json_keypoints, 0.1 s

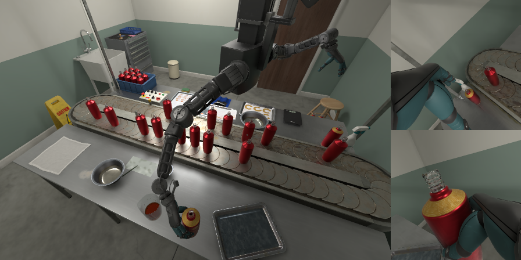R 251 -815 1021, 64 41 -65, 57 -82 4, 70, tips 15 5 124, 21 88 125, 4 92 125, -12 89 121. L 427 386 1349, 0 0 -100, -100 0 0, 96, tips 15 12 123, 21 -106 124, 4 -106 125, -13 -107 122. Base. Camera 420 -977 1837, -47 54 -70, 77 64 -1
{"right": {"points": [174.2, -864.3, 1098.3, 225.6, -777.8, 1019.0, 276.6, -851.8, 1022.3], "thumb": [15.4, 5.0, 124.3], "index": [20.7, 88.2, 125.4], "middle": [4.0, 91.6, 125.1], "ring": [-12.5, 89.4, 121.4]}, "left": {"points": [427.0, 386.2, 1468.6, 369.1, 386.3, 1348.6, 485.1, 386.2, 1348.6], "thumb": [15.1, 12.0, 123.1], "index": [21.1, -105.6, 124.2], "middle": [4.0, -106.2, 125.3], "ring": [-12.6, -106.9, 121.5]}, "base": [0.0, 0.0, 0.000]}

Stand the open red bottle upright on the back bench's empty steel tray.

{"right": {"points": [173.5, -865.1, 1099.8, 229.0, -784.7, 1020.6, 271.6, -846.5, 1023.3], "thumb": [17.7, 41.0, 119.3], "index": [20.0, 72.2, 124.5], "middle": [4.0, 82.0, 124.3], "ring": [-11.9, 84.0, 121.5]}, "left": {"points": [426.5, 386.1, 1468.4, 368.5, 386.1, 1348.4, 484.5, 386.0, 1348.4]}, "base": [52.9, 16.7, 0.001]}
